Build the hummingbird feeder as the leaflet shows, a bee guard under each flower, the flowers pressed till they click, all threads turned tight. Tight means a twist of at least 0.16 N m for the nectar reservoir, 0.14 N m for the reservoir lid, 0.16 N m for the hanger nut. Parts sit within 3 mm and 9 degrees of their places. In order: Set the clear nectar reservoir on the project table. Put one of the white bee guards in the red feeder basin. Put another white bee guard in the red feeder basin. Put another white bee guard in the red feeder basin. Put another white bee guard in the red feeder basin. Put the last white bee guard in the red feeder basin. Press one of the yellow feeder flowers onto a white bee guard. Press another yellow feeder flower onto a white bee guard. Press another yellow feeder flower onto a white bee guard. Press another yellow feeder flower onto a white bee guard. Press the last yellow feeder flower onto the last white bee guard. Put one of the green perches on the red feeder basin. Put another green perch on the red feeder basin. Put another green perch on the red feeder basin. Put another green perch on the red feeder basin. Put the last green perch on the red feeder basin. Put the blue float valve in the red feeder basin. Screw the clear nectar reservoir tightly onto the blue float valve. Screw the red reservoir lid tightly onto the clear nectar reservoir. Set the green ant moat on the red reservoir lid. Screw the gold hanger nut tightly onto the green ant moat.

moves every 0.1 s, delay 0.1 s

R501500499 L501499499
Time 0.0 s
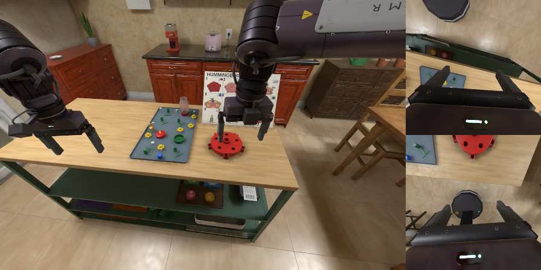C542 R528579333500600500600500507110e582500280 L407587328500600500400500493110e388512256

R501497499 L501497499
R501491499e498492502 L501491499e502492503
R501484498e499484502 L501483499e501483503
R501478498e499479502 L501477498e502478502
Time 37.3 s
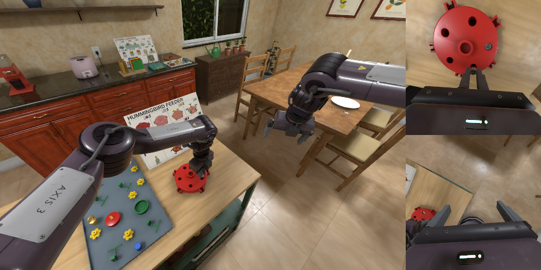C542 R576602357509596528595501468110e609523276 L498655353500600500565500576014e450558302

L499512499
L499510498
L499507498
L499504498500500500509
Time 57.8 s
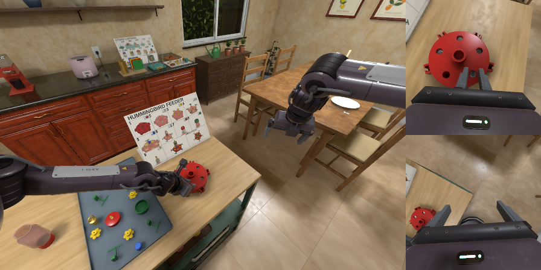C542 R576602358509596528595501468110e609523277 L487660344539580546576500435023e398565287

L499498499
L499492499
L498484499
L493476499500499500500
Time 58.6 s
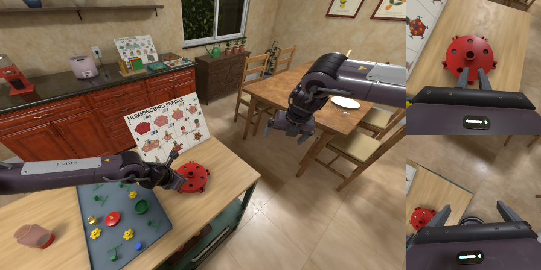C542 R576602358509596528595501468110e609523277 L476649344536581545578500437023e391559283

L435500502496495503500e476491473
L432501502495495503500
L432501501495494504500
L433501501495494504500
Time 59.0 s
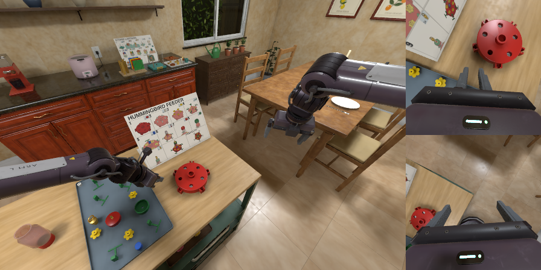C542 R576602358509596528595501468110e610523277 L448649346529586542583500444023e381554270

L433500502495494503500
L433500501495494503500e492495484
L434500501495495503500
L433500502495495503500
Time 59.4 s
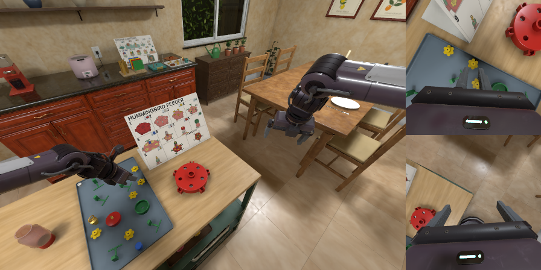C542 R576602358509596528595501468110e610524277 L418650347521590538587500451023e375554260

L434501501495494503500
L434500501495494503500
L434499501495495503500
L434499502495495503500
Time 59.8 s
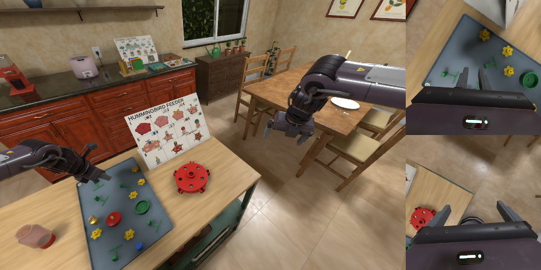C542 R576602358509596528595500468110e610524277 L388651348515594532591499459023e373553257

L436500501495494502500
L442501500496495502500
L450502500496496502500
L465504500497497502500
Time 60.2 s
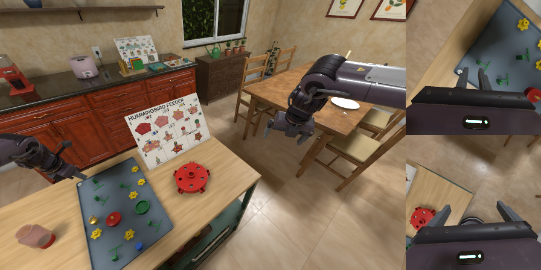C542 R576602358509596528595500468110e610524277 L360651348510596526594499466023e376554263

L480507500499498502500
L491507499
L497504499500499501500
hold
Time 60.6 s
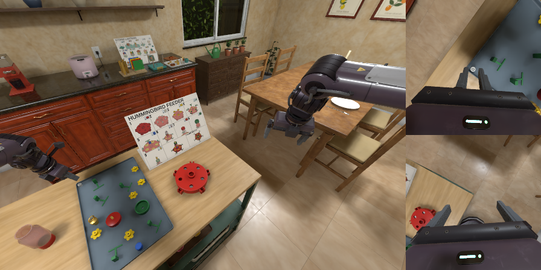C542 R576602358509596528595500468110e610524277 L352654349508597524595500468023e380557269

hold
L502499499
hold
hold
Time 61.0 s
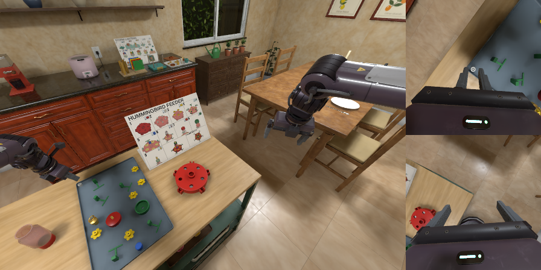C542 R576602358509596528595500468110e610524277 L352655349508597524595500469023e381557269

hold
L502498498
hold
L502498498
hold
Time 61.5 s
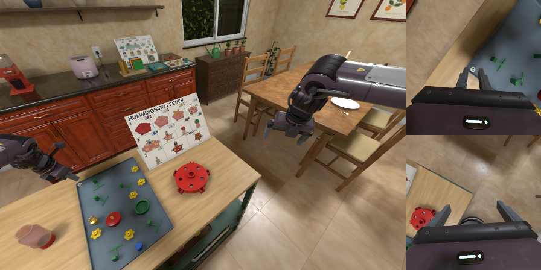C542 R576602358509596528595500468110e610524277 L352655349508597524595500469023e380557269

hold
L501502499
L501506499
L501511499
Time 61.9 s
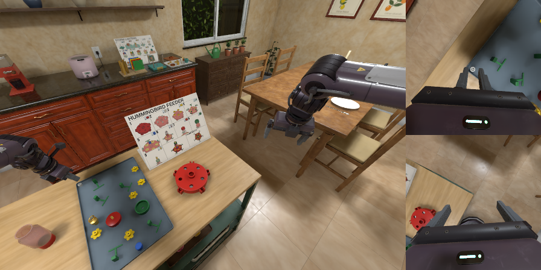C542 R576602358509596528595500468110e610524277 L352656349508597524595500469023e380557269

L501515499500500500500
L501518498
L501518498500500500489
L501513498
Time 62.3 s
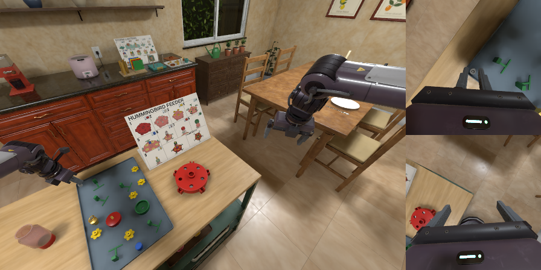C542 R576602358509596528595500468110e610524277 L352663349508597523595500469023e382562271

L501506499
L502501499
L502501498
hold
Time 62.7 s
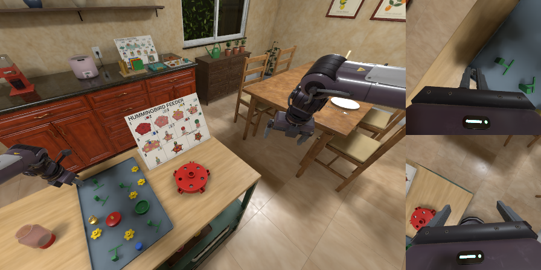C542 R576602358509596528595501468110e610524277 L352666349508597524595500469013e383564273

hold
L501501498499500500512
hold
hold
hold
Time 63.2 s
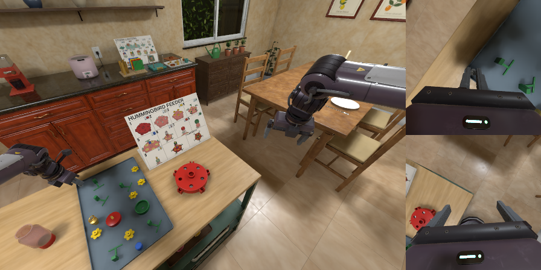C542 R576602358509596528595501468110e610524277 L352666349508597523595500469013e384564273

hold
hold
L501493498
L501482498
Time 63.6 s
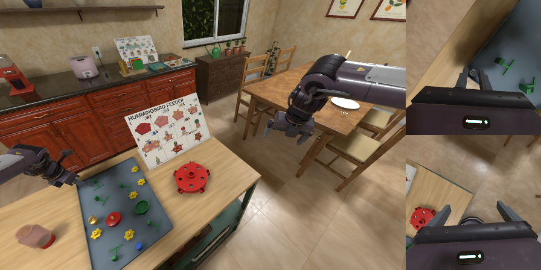C542 R576602358509596528595500468110e610524277 L352666349508597523595500469024e384564273

L501474499
L501472499
L501478498
L501489499
